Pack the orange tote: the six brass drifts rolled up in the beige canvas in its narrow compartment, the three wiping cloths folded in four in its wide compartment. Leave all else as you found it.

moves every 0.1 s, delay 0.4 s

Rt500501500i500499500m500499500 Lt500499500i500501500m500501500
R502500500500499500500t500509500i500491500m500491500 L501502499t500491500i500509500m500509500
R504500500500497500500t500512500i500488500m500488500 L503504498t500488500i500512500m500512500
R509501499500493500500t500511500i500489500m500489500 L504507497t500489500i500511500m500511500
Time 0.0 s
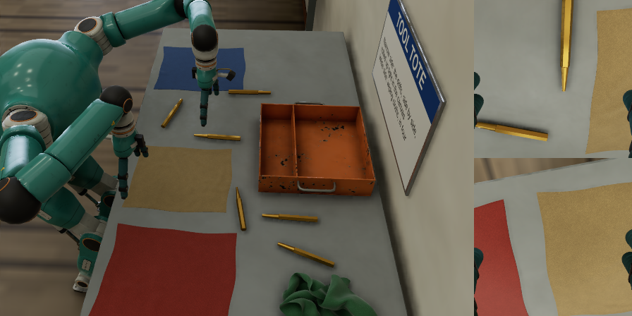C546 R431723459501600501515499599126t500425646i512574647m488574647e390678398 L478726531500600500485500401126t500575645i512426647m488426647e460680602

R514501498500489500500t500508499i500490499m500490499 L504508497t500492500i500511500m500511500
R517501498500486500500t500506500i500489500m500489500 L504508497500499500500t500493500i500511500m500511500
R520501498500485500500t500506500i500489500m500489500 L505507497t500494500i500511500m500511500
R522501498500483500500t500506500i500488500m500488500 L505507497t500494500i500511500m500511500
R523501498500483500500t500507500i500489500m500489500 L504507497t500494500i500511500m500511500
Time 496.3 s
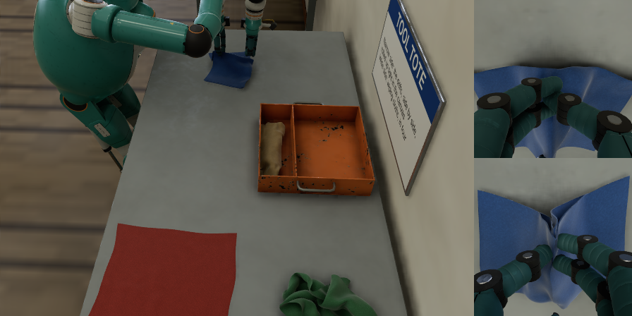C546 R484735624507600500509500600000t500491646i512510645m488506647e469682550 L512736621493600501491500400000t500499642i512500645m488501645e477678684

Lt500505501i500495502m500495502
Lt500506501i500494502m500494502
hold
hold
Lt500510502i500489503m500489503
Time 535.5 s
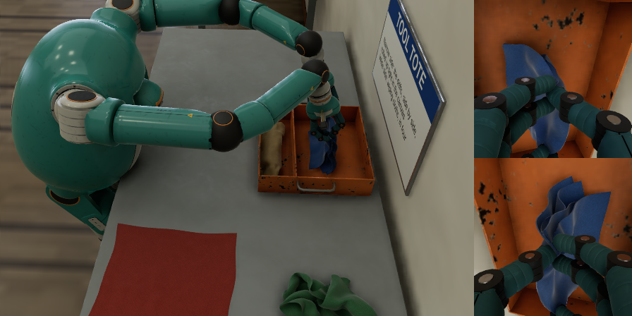C546 R567726498532595507405531505000t500494645i512508645m488506647e491676446 L567727524531595491595469501000t500504646i512494647m488495647e496674582

L500500500
hold
hold
R500501499
hold
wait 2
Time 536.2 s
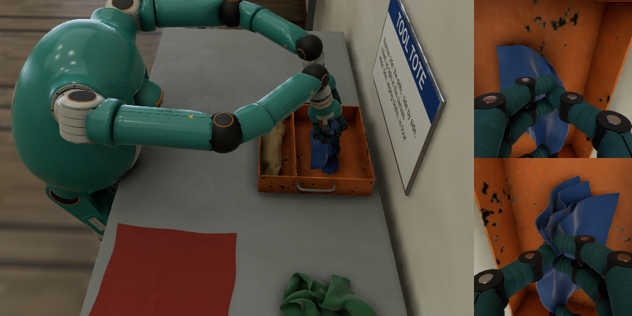C546 R569729498534594507406534505000t500494645i512508645m488506647e491677446 L569729524534594491594466501000t500504646i512494647m488495647e496675581

R499497500500500501500 L499497500500500501500
R497494500500500502500 L497494500500500502500
R494491500500500503500 L494491500500500502500
R492489500500500503500 L492489501500500503500
R490485500500500504500 L490485501500500505500
R488482500500499506500 L489481500501501506500
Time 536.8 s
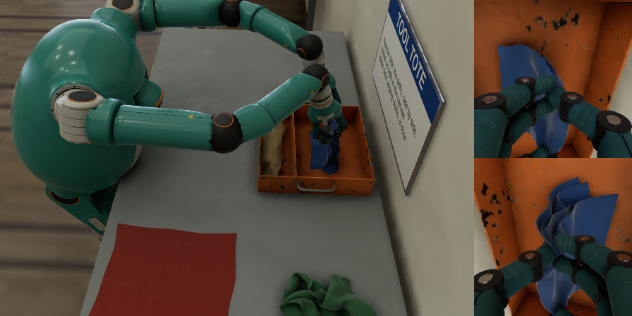C546 R568729498534594507406533505000t500494645i512508645m488506647e491677446 L569729524533594491594467501000t500504646i512494647m488495647e496675581

R486478500500499507500 L486478500501501507500
R485476500500499508500 L485477500500500508500
R485476501500500508500 L485476501500500508500
R485475501500500507500 L485476501500501507500
R485475500500499506500e498484500 L485475500500501506500
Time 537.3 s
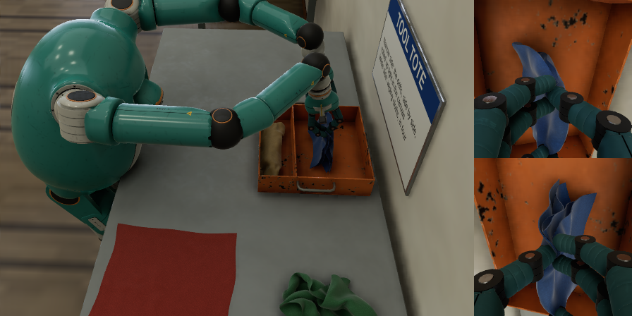C546 R564722498527596508404527504000t500494645i512508645m488506647e491674445 L564722524526596491596474500000t500504646i512494647m488495647e496671582

R485475500500499505500e498483500 L485475500501500506500
R484477500500500505500 L484476500501500505500
R483480500500500505500 L483480501500500505500
R480485500500500505500 L480485502500500504500
R477489501500500504500 L477489501500500504500
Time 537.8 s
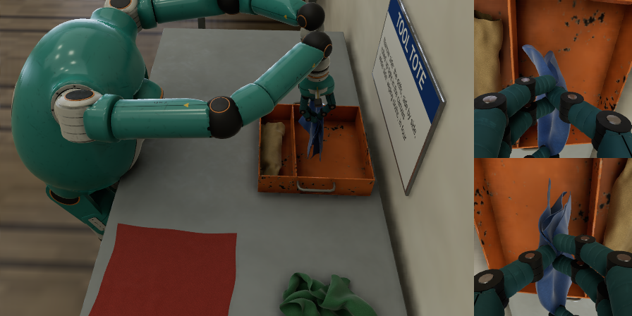C546 R554707498514599508401513503000t500494645i512508645m488506647e491666446 L555708524513599491599487499000t500504646i512494647m488495647e495664581

R474495500500500503500 L473495500
R471498500500499503500 L471498501500500503500
R471499500500499503500 L471499501500501503500
R472499501500500503500 L472500501500501503500
R475501501 L475502501500500503500
